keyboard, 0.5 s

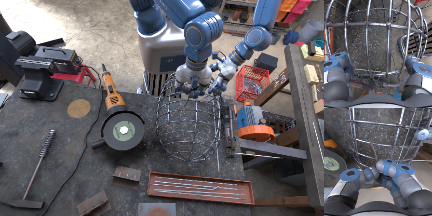R 134 467 346, 6 99 -9, 100 -7 -6, 0, tips 0 -9 107, 15 6 111, -15 6 110. L 254 544 463, -50 85 -18, -1 20 98, 103, tips 0 63 116, 15 -63 118, -15 -62 117. Camera 739, 7 86 50, 100 -8 0

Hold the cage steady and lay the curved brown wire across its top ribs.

R> d42 f19 s7 i7 e4 j3 L> x15
